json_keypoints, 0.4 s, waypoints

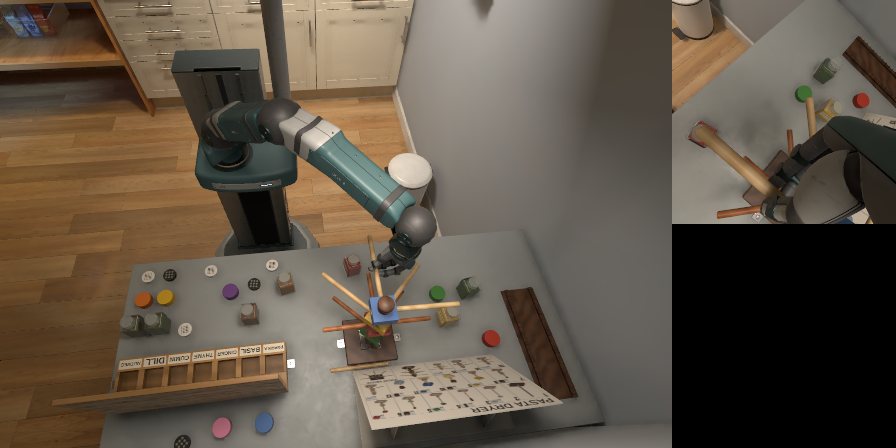R 498 388 308, -1 -62 -78, -3 78 -62, 6, tips 15 36 124, 21 56 126, 4 57 125. Base. Camera 841 231 1115, -51 7 -86, 9 100 3
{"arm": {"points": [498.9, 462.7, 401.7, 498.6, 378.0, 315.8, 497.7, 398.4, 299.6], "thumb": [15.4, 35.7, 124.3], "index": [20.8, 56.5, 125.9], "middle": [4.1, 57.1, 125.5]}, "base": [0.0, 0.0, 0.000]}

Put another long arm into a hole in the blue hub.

{"arm": {"points": [503.8, 463.2, 401.1, 503.4, 380.8, 313.3, 502.8, 396.5, 300.9], "thumb": [17.2, 53.8, 117.2], "index": [20.0, 42.7, 120.7], "middle": [4.4, 50.4, 122.6]}}
